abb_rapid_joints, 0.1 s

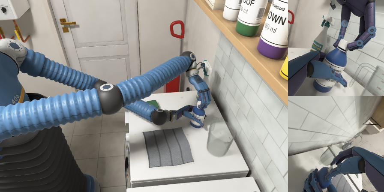R joints 90 -9 -97 34 -131 104 -71, 963 48 164, 7 -19 -98, 33 -92 21, 29, tips 15 18 146, 23 60 142, 5 65 143, -10 58 137. L joints 47 16 -56 80 -29 -60 148, 975 20 66, 85 -44 -31, -49 -86 -14, 39, tips 14 -14 146, 22 -69 141, 6 -66 142, -10 -74 138. Torso joints 415. Camera 628 -722 899, 4 76 -65, 100 -8 -3
T_ROB_R: MoveAbsJ [89.8,-9.3,-96.8,34.0,-130.7,104.0,-70.7], vmax, fine, tool0;
T_ROB_R: g_MoveTo 28.9;
T_ROB_R: Set_thumb [15.1,18.5,145.7];
T_ROB_R: Set_index [22.7,59.7,141.9];
T_ROB_R: Set_middle [5.5,65.1,142.6];
T_ROB_R: Set_ring [-10.2,57.9,137.2];
T_ROB_L: MoveAbsJ [47.4,16.4,-55.7,80.0,-29.2,-59.5,148.1], vmax, fine, tool0;
T_ROB_L: g_MoveTo 38.7;
T_ROB_L: Set_thumb [13.7,-13.8,145.9];
T_ROB_L: Set_index [22.3,-68.6,141.2];
T_ROB_L: Set_middle [5.5,-66.4,142.3];
T_ROB_L: Set_ring [-10.2,-73.8,138.0];
Set_torso [415.2];

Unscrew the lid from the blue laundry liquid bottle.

T_ROB_R: MoveAbsJ [90.1,-4.6,-95.9,43.3,-132.3,101.3,-72.8], vmax, fine, tool0;
T_ROB_R: g_MoveTo 13.6;
T_ROB_R: Set_thumb [15.1,39.5,144.7];
T_ROB_R: Set_index [20.6,43.7,134.9];
T_ROB_R: Set_middle [5.5,53.1,137.6];
T_ROB_R: Set_ring [-10.1,56.9,137.0];
T_ROB_L: MoveAbsJ [47.6,16.4,-55.7,80.1,-28.7,-59.6,147.6], vmax, fine, tool0;
T_ROB_L: g_MoveTo 23.7;
T_ROB_L: Set_thumb [16.7,-40.8,144.9];
T_ROB_L: Set_index [21.7,-60.2,140.0];
T_ROB_L: Set_middle [5.3,-58.1,139.1];
T_ROB_L: Set_ring [-9.8,-65.8,135.7];
Set_torso [413.8];
